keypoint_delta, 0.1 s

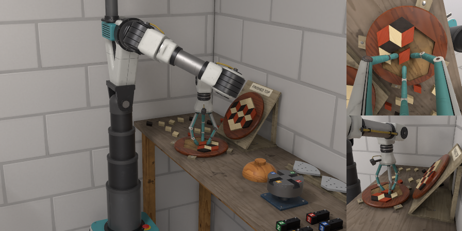R 136 768 2020, 0 100 0, -84 0 55, 41, tips 0 -27 199, 24 14 200, -22 13 199. Base. Camera 1596, 0 30 95, 100 0 0

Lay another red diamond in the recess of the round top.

R487498494529495509522503514t500499500i500500500m499500500 B500500500
